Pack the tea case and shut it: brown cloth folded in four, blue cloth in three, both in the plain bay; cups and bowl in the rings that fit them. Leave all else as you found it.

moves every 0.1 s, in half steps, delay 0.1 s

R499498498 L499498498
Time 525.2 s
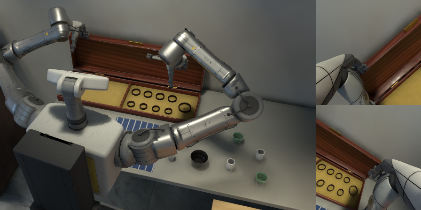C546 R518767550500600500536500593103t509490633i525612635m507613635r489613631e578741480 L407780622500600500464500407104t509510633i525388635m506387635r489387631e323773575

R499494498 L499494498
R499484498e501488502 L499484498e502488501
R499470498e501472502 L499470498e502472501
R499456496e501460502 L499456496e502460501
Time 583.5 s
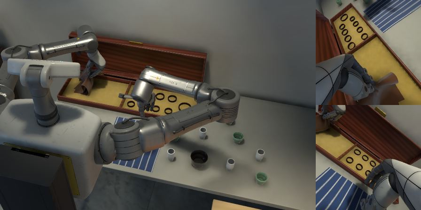C546 R486813541498600492523509597038t514523634i525578636m506578635r489578632e559743484 L419821611454589509413454517000t517456634i526445636m505449636r489449631e353757559

L531524493t505464481
L531524491t505465481
L528524490t505465481
L529524492t505465481
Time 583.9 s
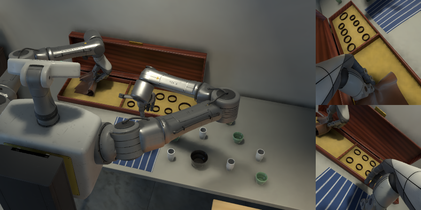C546 R486813541498600492523509597038t514523634i525578636m506578635r489578632e559743484 L426827609454588508413453517000t517456634i526445636m505449636r489449631e360760558

L529524492t505465481
L529526492t505465481e539508497
L531526491t505465481
L529524493502498499500t505465481
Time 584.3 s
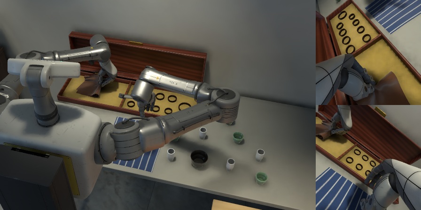C546 R486813541498600492523509597038t514523634i525578636m506578635r489578632e559742484 L433833608454588508413453517000t517456634i526445636m505449636r489449631e367763557

L525522493t505465481
L519516492t505465481
L513512494t505465481
L509508495t505465481
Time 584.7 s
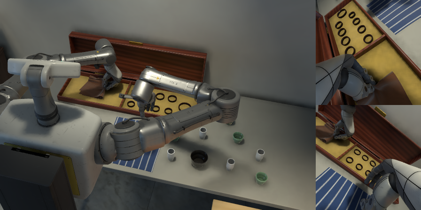C546 R486813541498600492523509597038t514523634i525578636m506578635r489578632e559743484 L437837607454588508413453516000t517456634i526445636m505449636r489449631e371764556

Lt505465481
Lt505465481
Lt505465481
Lt505465481
Lt505465481
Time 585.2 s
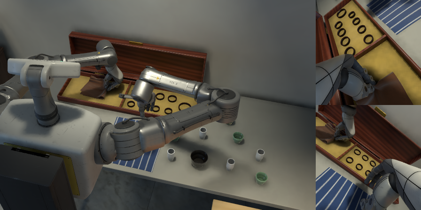C546 R486813541498600492523509597038t514523634i525578636m506578635r489578632e559743484 L438838607454588509413453516000t517456634i526445636m505449636r489449631e373765556

Lt504465481
Lt503471486i495518491m501507495r500496501
L498496499499500498500t500492495i498501498m502492499r500488501
L499496498499500496500t497513500i499485499m501476502r500478500
L499496498499500496500t497520501i500482499m500481500r500483500
L499496496499500496500t496524502i499481498m499483499r500490499
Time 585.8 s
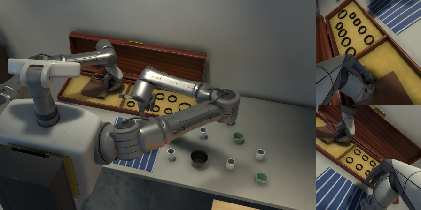C546 R486813541498600492523509597038t514523634i525578636m506578635r489578632e559743484 L438838607456589508412455516007t517459632i525437635m507434636r489434632e372765556

L499496496499500496500t498512501i500490500m500494499r500493500
L499498496501500496500t499503500i500497500
L499498498501500496500i500501501
L499496498499500496500t500498500
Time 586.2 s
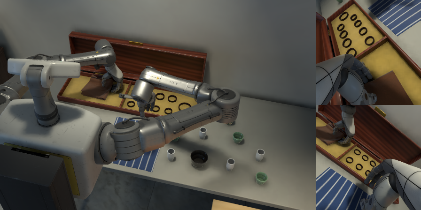C546 R486813541498600492523509597038t514523634i525578636m506578635r489578632e559743484 L439837607458591508411458516035t514475634i525423635m507424635r489424632e371766556

L499494498499500496500
L499488496499500496500
L497478497498500494500
L496466495500498492500
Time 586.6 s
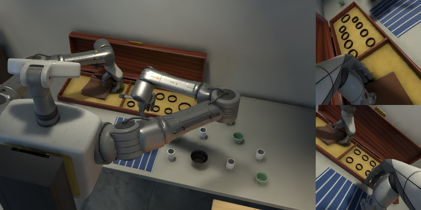C546 R486813541498600492523509597038t514523634i525578636m506578635r489578632e559743484 L439835607461592507410461517034t515474634i525424635m507424635r489424632e369765556

L494458493499498490500
L495454491499494490500
L494454487498488492500
L494458481498484492500
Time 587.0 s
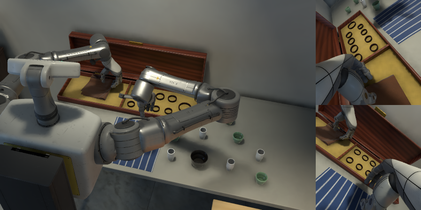C546 R486813541498600492523509597038t514523634i525578636m506578635r489578632e559743484 L439826605467594505407467512034t515474634i525424635m507424635r489424632e362763557

L495460474500482492500
L491462469500480492500
L489464464498480492500e456494498
L490470459498482494500
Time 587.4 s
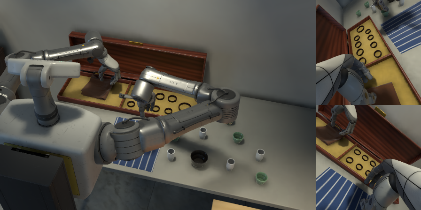C546 R486813541497600492523509597038t514523634i525578636m506578635r489578632e559743484 L438819600472596501404472501034t515474634i525424635m507424635r489424632e354762557

L493476462498484494500
L493482469499488496500
L493488475499492496500
L496494485499494498500
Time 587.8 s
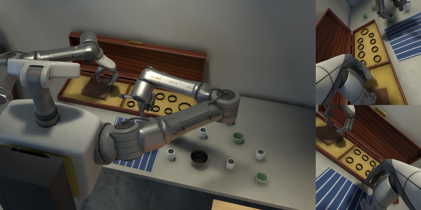C546 R486813541498600492523509597038t514523634i525578636m506578635r489578632e559743484 L437815593475597498404475491034t515474634i525424635m507424635r489424632e346762556

L498496492
hold
hold
R501498496i500498500r500499500 L502498491501494498500i500501500m500501500r500501500
R505500494t501503500i500496500m500496500r500496500 L503498480501488498500r500502500
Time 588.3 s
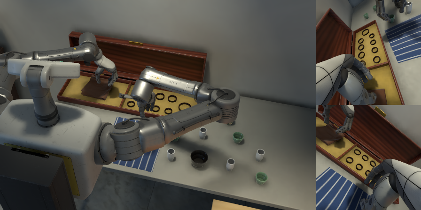C546 R486813541498600492523509597038t514523634i525578636m506578635r489578632e559743484 L437814591476597497404476489034t515474634i525424635m507424635r489424632e344762556

R508502491502500499500i500497500m500499500 L504500472501482498500t500494499i500504499m500502499
R512502490t501515497i499492498m500496499 L506500465501478496500t500499500i500501500m500502500
R514504490502500499500t500501500i500499500m500498500 L509502460503474495500t500498500i500502500m500501500
R514506490t500502500i500497500m500499500 L510502457503472495500t500494499i500504500m500503500
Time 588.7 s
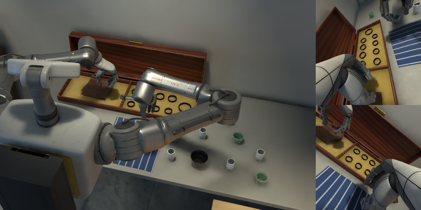C546 R488814540498600493523508597030t515528634i525573635m506576635r489574632e560742482 L438815586479598495405478477029t515471634i525427635m507426635r489426632e342765555

R513508488502500499500t500508498i500495499m500496499 L510506455503470495500t500501500i501500500m499500500
R513508488504500499500t500499500i500501500m500500501 L510506455503470495500i500499500m499500500
R513510488t499497501i500503500 L510506455503472495500t499504501m500499500
R514510490 L510506455503472495500
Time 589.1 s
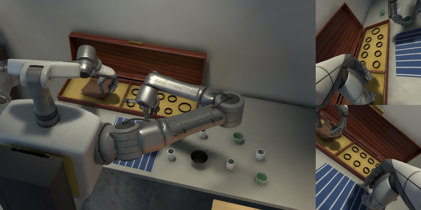C546 R492816538498600495523506597021t516534632i525570635m506573635r489574632e563743477 L441816576484599493413483454029t515472634i525427635m506427635r489426632e340773551

R512510490502500499500t499496501 L510508455503472495500
R511510488 L510510455503470495500
R513512488501500498500m500500499 L512510455501470496500
R513512488501500498500 L512510455501472496500
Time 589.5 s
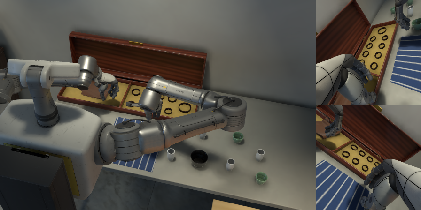C546 R494818536498600495523505597029t515528634i525573635m506574636r489574632e564743474 L443817568489599492423487438030t515473634i525427635m507427635r489426632e341779549

R511512488504500499500 L514510454503472497500
R511512488 L513510452505472496500
R511514486 L515512450505472496500
R511514486502500499500 L514518448505472496500e538536481
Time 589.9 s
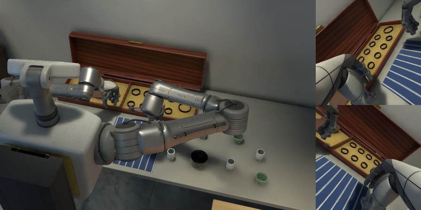C546 R497821534499600497523503597029t515528634i525573635m506574635r489574632e565744470 L447820559494600493438491422030t515473634i525427635m507427635r489426632e346787546

R511516486504500499500 L514520448506470498500
R511518488 L515522450506470498500
R509522489502500499500 L514528454506472498500
R507526490502500499500 L512532461506472498500
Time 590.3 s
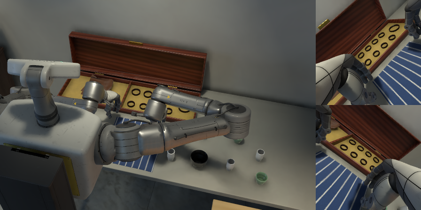C546 R500825531500600499523501597029t515528634i525573635m506574635r489574632e567745467 L450824548498600496456495410030t515473634i525427635m507427635r489426632e355796540

R504532491 L506536471504476499500
R502536491 L503538482504482499500
R500534494 L501536489504488499500
R499528498 L500530492502492499500e503510489
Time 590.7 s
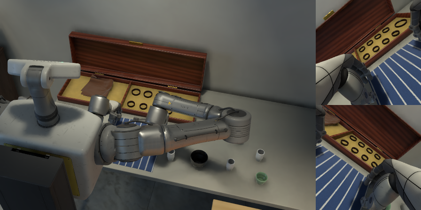C546 R502832530500600499523501597029t515528634i525573635m506574635r489574632e567749465 L452832542500600499473499404030t515473634i525427635m507427635r489426632e361804534

R498514499502500499500 L499516496
R498502499
hold
hold
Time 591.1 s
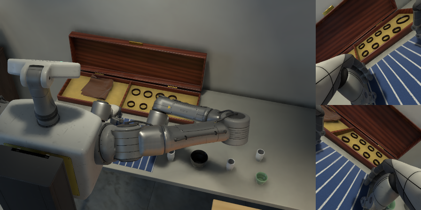C546 R502836529500600500523500597029t515528634i525573635m506574635r489574632e566751465 L453836541500600500476500403030t515473634i525427635m507427635r489426632e361805532

hold
hold
L496498501
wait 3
R498504499 L499504496
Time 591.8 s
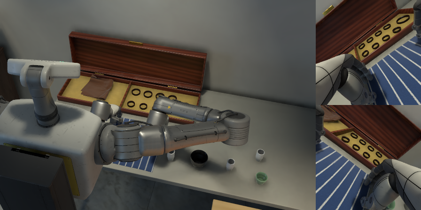C546 R502836529500600500523500597029t515528634i525573635m506574635r489574632e566751465 L452836542500600500476500403030t515473634i525427635m507427635r489426632e361805532

R499510496 L498510494
R499516496 L498516494
R499518496 L501518496
R499518496 L499520496
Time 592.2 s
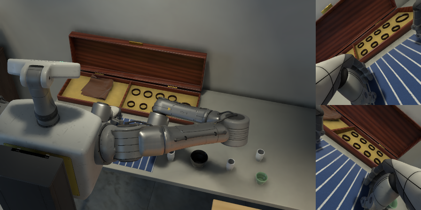C546 R502839529500600500523500597029t515528634i525573635m506574635r489574632e566753465 L453839541500600500476500403030t515473634i525427635m507427635r489426632e361806531

R499518498 L498518499
R498514499 L498514499
R497508497 L499508498
R498504499 L499504498
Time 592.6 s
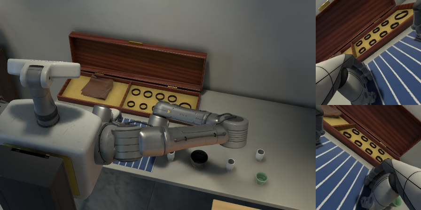C546 R502842529500600500523500597029t515528634i525573635m506574635r489574632e566755464 L453842541500600500476500403030t515473634i525427635m507427635r489426632e360807530

hold
Rm500500501 L498504499i500499500
Ri500501501
Lm500499501
hold
Rt500501500i500499500m500499500r500498500 Lt500498500i500500501m500501501r500502500
Rt501504500i500495500m500495500r500495500 Lt501495500i500503500m500504500r500506500
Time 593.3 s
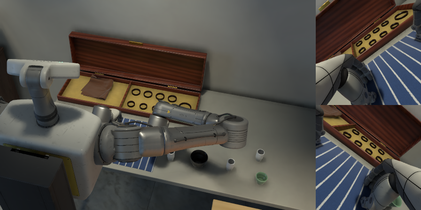C546 R502842529500600501523499597029t515528634i525573636m506573635r489574632e566755465 L453842541500600500476500403030t515472634i525427635m507427635r489426632e360807530

Rr500495500 Li500504500m500505500
Rt501504500i500495500m500496500r500494500 Lt501495500i500505500m500505500r500506500
Rt501504500i500495500m500495500r500494500 Lt501496500i500504500m500504500r500506500
Ri500495500r500494500 Lt501496500i500504500m500504500r500506500
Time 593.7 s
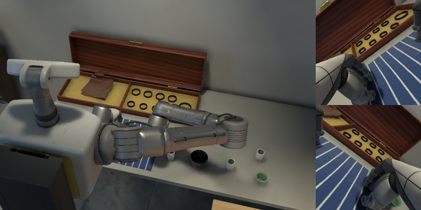C546 R502842529500600501523499597019t515532634i525567635m506567635r489567632e566755465 L453842541500600500476500403019t516467634i524432635m506433635r489433632e360807530

Rt501503500i500495500m500496500r500494500 Lt501496500i500505500m500505500r500506500
Rt501504500i500495500m500496500r500494500 Lt501495500r500506500
Ri500495500m500496500r500494500 Lt501495500i500504500m500504500r500506500
Rt501504500i500495500m500496500r500494500 Lt501495500i500504500m500504500r500506500
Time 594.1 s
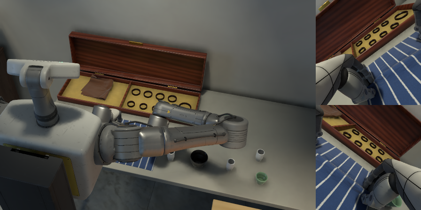C546 R502842529500600501523499597009t516535634i525560635m506562635r489560632e566755465 L453842541500600500476500403010t516463634i524437635m506438635r489441632e360807530

Rt501504500i500495500m500496500r500494500 Lt501495500i500504500m500504500r500506500
Rt501504500i500495500m500496500r500494500 Lt501495500i500504500m500505500r500506500
Rt501505500i500494499m500495500 Lt501494500i500504500m500505500
Rt501506500i500494499m500495500 Lt501494500i500505500m500505500
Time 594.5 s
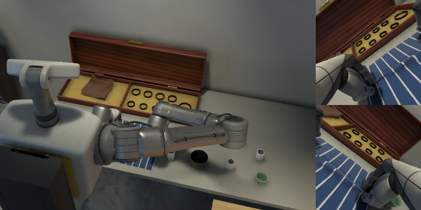C546 R502842529500600501523500597005t516536635i525556636m506559635r489553632e566755465 L453842541500600500476500403003t517460635i525441635m507442635r489447632e360807530

Rt500503499i500498499m500499499 Lt501493499i500505500m500505500
Rt502518495i498492497m500495498 Lt501494499i500505499m500506499
Rt504532487i495484493m499490495 Lm500501499
Rt505541480i494479490m499487494 Lt502481493i498508496m499505497
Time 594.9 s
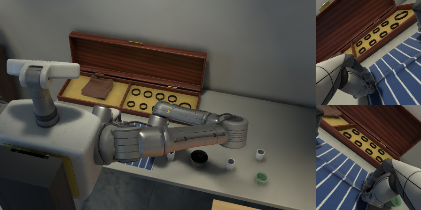C546 R502842529500600500523500597001t516538635i525553635m507558635r489552632e566755465 L453842541500600500476500403000t517459636i525445636m507446636r489449632e360807530

Rt505539481 Lt504467486i496515493m499509495
Rt505539480m500488494 Lt506458478i495521490m499512494
Rt505538481 Lt505459479
Rt505538480i493480489 Lt505460479i497523489
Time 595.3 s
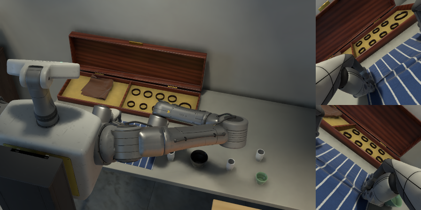C546 R502842529500600500523500597000t517540634i525551635m506556635r489552632e566755465 L453842541500600500476500403000t517456635i524444636m507446635r489449632e360807530

Rt505539480 Lt505461479
Rt505539480 Lt505461479
Rt505538480 Lt505461479
R499504498t505538480m498488494 Lt505461479
Rt505538480 Lt505461479
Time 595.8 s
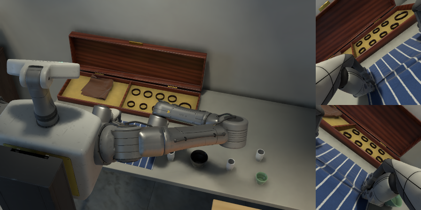C546 R502842529500600500523500597000t517541634i526552635m507556635r489552632e566755465 L453842541500600500476500403000t518455635i524444636m508445635r489449632e360807530

Rt505538480 Lt505461479
Rt505538480 Lt505461479
Rt505538481 Lt505461479
Rt505538481 Lt505461479
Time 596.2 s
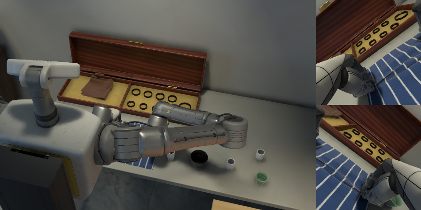C546 R502842529500600500523500597000t517541634i526552635m505556635r489552632e566755465 L453842541500600500476500403000t518455635i524444636m508445635r489449632e360807530

Rt505538481 Lt505461479
Rt505538480 Lt505461479
Rt505538480 Lt505461479
Rt505538480 Lt505461479
Rt505538480 Lt505461479
Rt505538480 Lt505461479
Rt505538480 Lt505461479
Rt505538480 Lt505461479
Rt505538480 Lt505461479
R499498498t505538480 L498500499t505461479
R499492498t505538480 L496494499t505461479
R499484498t505538481 L496484499t505461479
R499474498t505537481 L496476499t505461479e503490512
R499470498496500501500t505537481 L496470499498500501500t505461479e506488513
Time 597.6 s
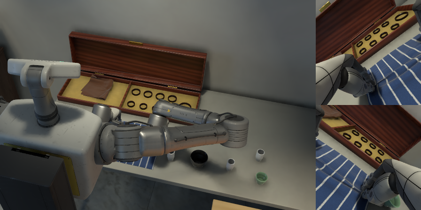C546 R502840529500600500523500597000t517542634i526553635m505556635r489552632e566754464 L453840541500600500476500403000t518455635i524444636m508445636r489449632e361807530

R500470500494500500500t505537481 L496470499494500502500t505461479e507490510
R501468502492500500500t505537481 L496470501492500502500t505461479m498512493e509490510
R501470502490500503500t505537481 L496470501490500503500t505461479e509490510
R501472502490500503500t505537481 L496472501490500503500t505461479e509490508
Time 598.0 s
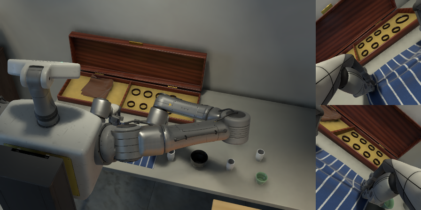C546 R502833529498600495523506597000t517542634i526553635m505556635r489552632e567748465 L452833541499600494476494403000t518455635i524444636m509445636r489449632e362805533

R500476500492500500500t505537481 L498476501492500502500t505461479e508492506
R502480499t505537481 L498482501t505461479e506494507
R502486499496500501500t505537481 L496488501496500501500t505461479e504496505
R500492500t505537481 L496494499t505461479i495523489e501498504
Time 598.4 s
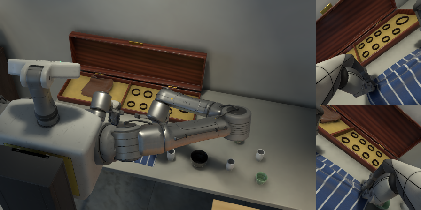C546 R502830529497600490523510597000t517542634i526553635m505556635r489552632e567745466 L452829541498599490476490403000t518454635i524444636m509445636r489449632e364804534

R500496500t505537481 Lt505461479e501498502
Rt505537481 Lt505461479
Rt505537481 Lt505462479m496514493
Rt505537481 Lt505462479
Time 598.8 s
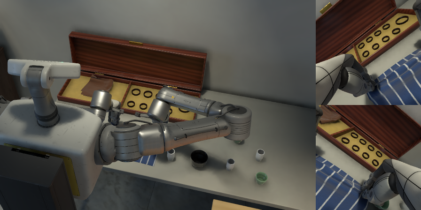C546 R502829529497599490523510597000t517542634i526553635m505556635r489552632e567745466 L452829541497599489476489403000t518454635i526445636m509444636r489449632e364803534

Rt505537481 Lt505462479
Rt505537481 Lt505463480
Rt505537481 Lt505464480
Rt505537481 Lt505464480
Rt505537481 Lt504465480
R499496498t505537481 L498496501t504465480
R499488498498500499500t505537481 L498488501498500501500t504465480
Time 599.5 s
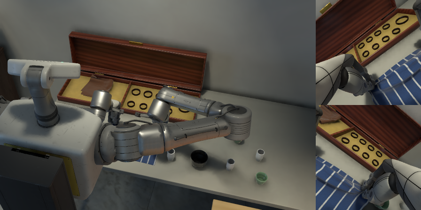C546 R502829529497599490523510597000t517542634i526553635m505556635r489552632e567745466 L452829541497599489476489403000t518451634i526444636m502448635r489451631e364803534

R500476500494500500500t505537481 L498476501496500501500t504465480
R499464502492500500500t505537481 L496466501492500502500t504465480e509474522
R499456504490500503500t505537481 L497456503490500503500t504465480e509456537
R500450506488500503500t505537481 L498450507488500503500t504465480e509446543
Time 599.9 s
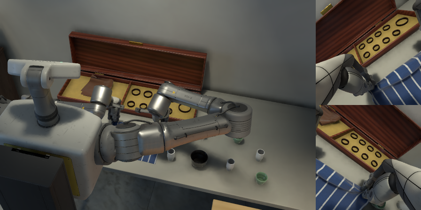C546 R502824529497599486523515596000t517542634i526553635m505556635r489552632e567742466 L452824541496599485476485404000t518451634i526444636m502448635r489451631e365801536

R500446506487500504500t505537481 L500448508487500504500t504465480e509442543
R500444506486500502500t505537481 L500446508486500502500t504465480e508438541
R498446509488500501500t505537481 L498444507488500501500t504465481e505436540
R496444509490500503500t505537481 L498444509490500503500t504465481e504430541
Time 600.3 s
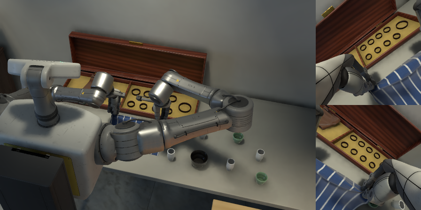C546 R502812531494597476523525594000t517542634i526553635m505556635r489552632e567734468 L453812543494597475477475406000t518451634i526444636m502448635r489451631e367786547

R497442511492500502500t505537481 L497442511490500503500t504465480e503428539
R497440511492500502500t505537481 L495440512492500502500t504465480e497418538
R496440514494500500500t505537481 L494438514494500502500t504465481m503509495e490408538
R492440517494500500500t505537481 L492440517494500502500t504465481e485410534
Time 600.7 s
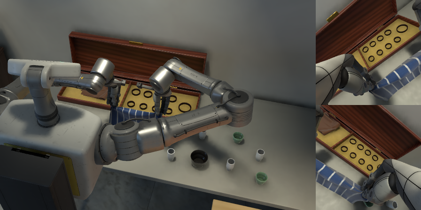C546 R502801533492595471523530593000t517542634i526553635m505556635r489552632e566730469 L453801545493595471477470407000t518450634i526444636m502448635r489451631e367774553

R490448517494500502500t505537481 L489446520t504465480e481420526
R489460520496500501500t505536481 L487458520496498499500t504465480e481426520
R487470520496500501500t505536481m501490495 L487468520t504466480m500511493e480430516
R483476522t505536481 L482476524498500501500t504466480e474440512
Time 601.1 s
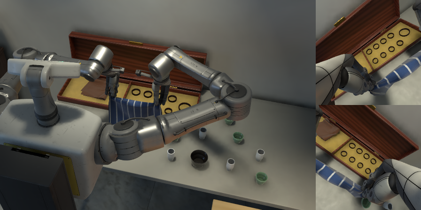C546 R500791537492594468522533592000t517543634i526553635m505554634r489552632e564725472 L451791549492594468478467408000t518450634i527443636m505447635r489449632e364757559

R479482527502500499500t505536481 L477482528t504466480m501511494e467446508
R471484529t505536481 L472484531t504469481m502506497e460446505
R465486531t505536481 L466486533502500499500t504470482m501502500e457462502
R462488534t505536481 L462486534t504470482
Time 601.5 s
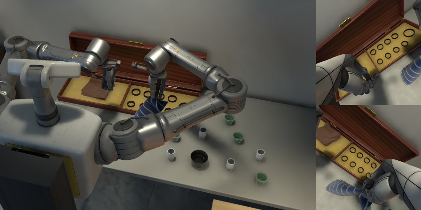C546 R495788544492594468522533592000t517543634i526553635m507554635r489552632e560725481 L445788556492594468478467408000t519446632i527442637m505457630r489449631e355743561

R459486537502500499500t505536481 L459488537t499508502i498503498m501489505r500495500
R455488538t505536481 L455490540502500499500i498503499m501489505
R454490541504500499500t505536481 L455490540
R454492541t505536481 L454492541t501486495i496514495m500498501
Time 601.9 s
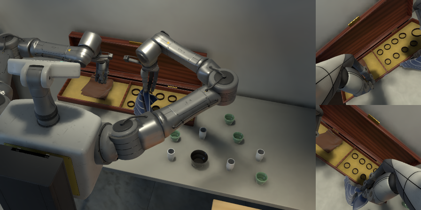C546 R487786552492594468522533592000t517543634i526553635m507554635r489552632e556726489 L438786564492595468478468408000t519450633i527441637m506452632r489445631e348741560

R455494540t505536481 L454492541502500499500t501488496i496512495m500498501
R455494540502500499500t505536481 L455494540t501496498i498508497m500496502
R457496540t505536481 L459496539502500499500t499505501i499504499m500494503
R461496537504500499500t505536481 L461498538504500499500t499506501i500504499m500494503
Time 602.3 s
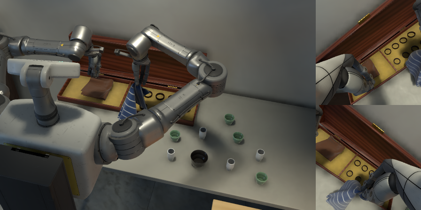C546 R478785561493595469523532592000t517543634i526553635m507554635r489552632e548726500 L429785573492595469477468408000t519449633i526441637m506451632r489445631e338740558

R463498536t505536481 L463498538t499504501i499504499
R465498537506500498500t505536481 L465498535504500499500t500502500
R465498537506500500500t505536481 L465498535504500499500
R465498537506500500500t505536481 L463498538506498498500
